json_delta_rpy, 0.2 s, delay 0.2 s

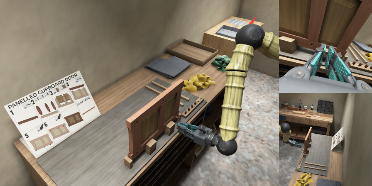R 761 12 111, 91 -34 -22, -34 -94 2, 11. Base. Camera 680 794 918, 30 -73 -61, -93 -38 0

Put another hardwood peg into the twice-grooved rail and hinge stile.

{"arm": {"position": {"x": 15.3, "y": 10.3, "z": -5.1}, "rotation": {"roll": -1.0, "pitch": -3.3, "yaw": 0.3}, "grip": 0.00}}
